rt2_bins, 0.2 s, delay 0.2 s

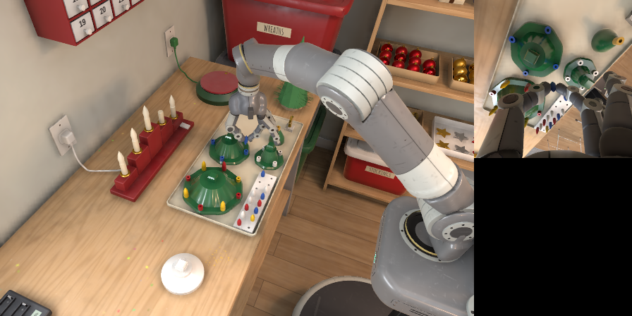R 612 -181 118, -1 0 -100, -86 -50 1, 7, tips 0 -16 176, 30 101 174, 0 15 178, -30 96 176. Camera 322 626 896, 26 -65 -72, -92 -40 3

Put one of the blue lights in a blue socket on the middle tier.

0 147 105 118 129 128 117 255 128 128 128 128 128 128 128 128 128 128 128 128
